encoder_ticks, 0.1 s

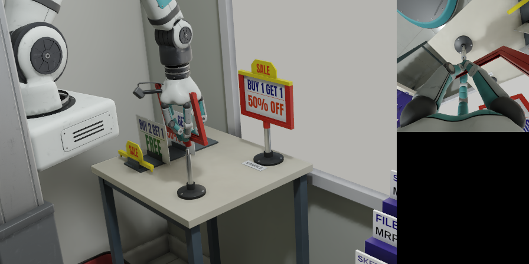R joints 1 26 130 1 24 10, 453 -4 163, 0 0 -100, 98 -20 0, 12, tips 0 -3 145, 8 -2 150, 9 18 145, -10 17 146, -10 -4 147. Torso joints 682. Base. Camera -573 -978 707, 69 63 -36, 64 -76 -9
2057,2340,3525,2055,2326,2166,12,0,-3,145,8,-2,150,9,18,145,-10,17,146,-10,-4,147,682,0,0,2048

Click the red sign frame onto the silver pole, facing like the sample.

2056,2339,3525,2054,2327,2166,27,0,27,119,-38,13,105,-5,-18,116,9,-17,116,30,10,107,682,0,0,2048
